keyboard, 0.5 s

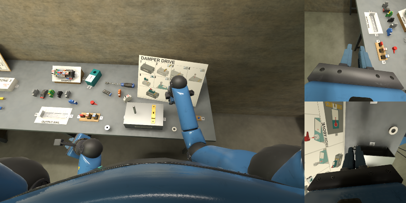R 116 748 416, -2 99 12, 13 12 -98, 9. L -386 676 147, -73 64 22, 30 1 96, 22. Base. Camera 880, 0 87 49, 100 0 0

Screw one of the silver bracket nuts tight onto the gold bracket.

R> a99 f9 s9 k6 e9 l1 x9
